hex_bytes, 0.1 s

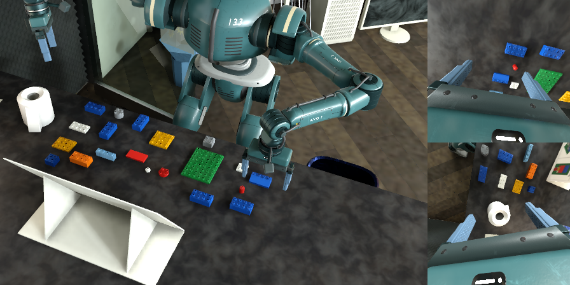R -474 907 1311, 14 97 -20, 14 -22 -97, 110. L 191 1044 921, 0 100 0, -93 0 37, 110. Base. Camera 1169, 3 70 71, 100 -4 0

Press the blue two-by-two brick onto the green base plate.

7D580E8A28038468BD000800800800800800800000800800800
